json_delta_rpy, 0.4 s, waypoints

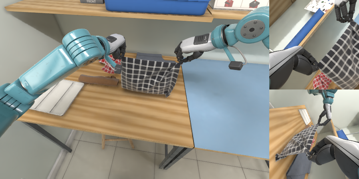R 593 -122 1046, 46 0 -89, 16 98 8, 0, tips 16 41 123, 21 56 125, 4 56 125. L 576 134 1047, 45 0 -89, -86 25 -44, 0, tips 14 -44 123, 20 -55 125, 4 -52 123. Base. Head 9 49. Camera 156 12 1332, 65 10 -75, 15 -99 0

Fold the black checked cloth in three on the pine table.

{"right": {"position": {"x": -37.6, "y": 0.6, "z": -35.8}, "rotation": {"roll": -0.2, "pitch": 3.5, "yaw": 0.0}, "thumb": {"thumb_x": 0.0, "thumb_y": 5.5, "thumb_z": -2.1}, "index": {"index_x": -0.4, "index_y": -5.6, "index_z": -2.0}, "middle": {"middle_x": 0.2, "middle_y": -2.1, "middle_z": -0.9}}, "left": {"position": {"x": -35.9, "y": 0.7, "z": -35.9}, "rotation": {"roll": 0.0, "pitch": 0.4, "yaw": 0.0}, "thumb": {"thumb_x": 2.4, "thumb_y": -13.5, "thumb_z": -5.1}, "index": {"index_x": -0.4, "index_y": 12.2, "index_z": -5.1}, "middle": {"middle_x": 0.3, "middle_y": 2.8, "middle_z": -1.4}}, "base": {"forward": 0.0, "left": -0.1, "turn_left": 0.0}}
